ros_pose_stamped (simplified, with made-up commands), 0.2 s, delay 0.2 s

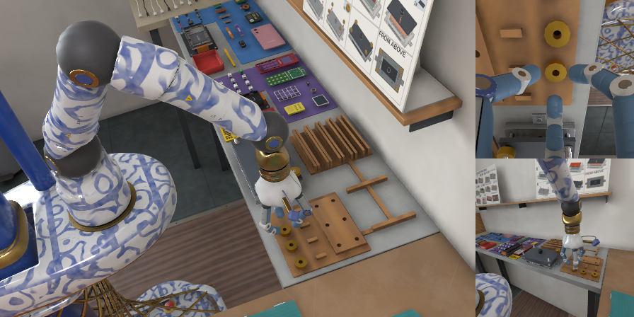R 407 -228 896, 0 -1 -100, -80 60 -1, 33, tips 0 -25 147, 21 12 147, -21 12 147. Base. Camera 189 -841 1695, 18 72 -68, 91 -38 -17
pose: {position: {x: 0.4066, y: -0.2279, z: 0.8960}, orientation: {x: -0.448, y: 0.894, z: -0.004, w: 0.000}}
gripper: {position: 0.0329}
thumb: {thumb_x: 0.0000, thumb_y: -0.0248, thumb_z: 0.1469}
index: {index_x: 0.0211, index_y: 0.0123, index_z: 0.1468}
middle: {middle_x: -0.0209, middle_y: 0.0120, middle_z: 0.1468}
base: {forward: 0.0000, left: 0.0000, turn_left: 0.000}

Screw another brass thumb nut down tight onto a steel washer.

pose: {position: {x: 0.4066, y: -0.2280, z: 0.8878}, orientation: {x: -0.446, y: 0.895, z: -0.004, w: 0.000}}
gripper: {position: 0.0330}
thumb: {thumb_x: 0.0000, thumb_y: -0.0251, thumb_z: 0.1469}
index: {index_x: 0.0211, index_y: 0.0122, index_z: 0.1469}
middle: {middle_x: -0.0208, middle_y: 0.0119, middle_z: 0.1468}
